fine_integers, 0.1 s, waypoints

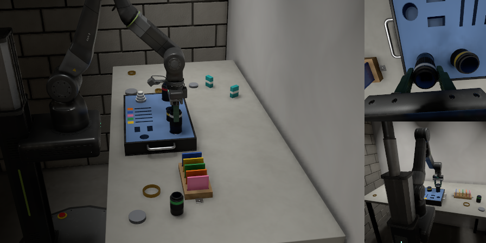R 470 -105 126, 0 0 -100, 2 100 0, 48. Base. Camera 291 -1545 903, 12 87 -49, 99 -15 -1
47030,-10528,12577,274,31394,31,4765,0,0,0

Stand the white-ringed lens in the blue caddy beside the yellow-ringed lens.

47016,-10541,9936,270,31448,60,3863,37,-11,0
